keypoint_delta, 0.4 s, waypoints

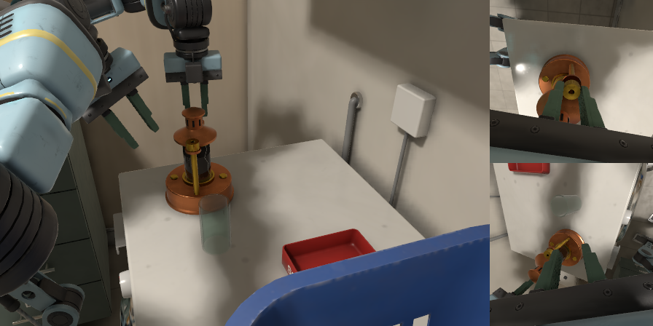R -168 298 580, 38 91 19, -71 41 -57, 32. L -106 358 796, 0 100 0, 99 0 16, 24. Base. Camera 537, 0 52 85, 100 1 0

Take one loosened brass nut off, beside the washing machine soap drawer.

R533496535482517481469506493 L505480504488499494509499504 B500500500
